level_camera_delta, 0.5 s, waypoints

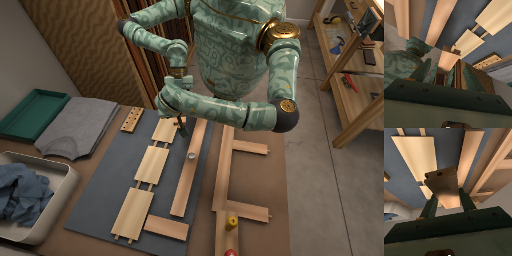R -69 598 562, 0 84 -54, 100 0 0, 50. L -66 552 475, -1 87 50, -100 4 -7, 78. Base. Camera 1569, -3 80 60, 100 3 0

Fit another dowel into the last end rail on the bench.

R500500499499500499490 L497505517509507505500 B500500500
